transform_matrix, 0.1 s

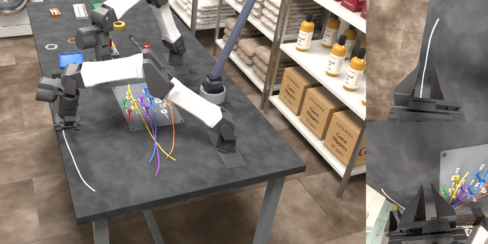R 408 -103 64, -2 30 -95, -99 -12 -2, 20. L 575 83 53, 14 -35 -93, -99 -7 -12, 29. Camera 593 1332 940, -27 -76 -59, -95 30 6
right matrix: 0.119 -0.993 -0.019 0.408 -0.945 -0.119 0.304 -0.103 -0.304 -0.018 -0.952 0.064; gripper: 0.020
left matrix: 0.018 -0.990 0.139 0.575 -0.936 -0.066 -0.347 0.083 0.353 -0.123 -0.928 0.053; gripper: 0.029

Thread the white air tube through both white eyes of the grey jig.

right matrix: 0.117 -0.993 -0.020 0.408 -0.945 -0.118 0.304 -0.103 -0.304 -0.017 -0.953 0.064
left matrix: 0.031 -0.986 0.162 0.583 -0.935 -0.086 -0.344 0.081 0.353 -0.141 -0.925 0.040
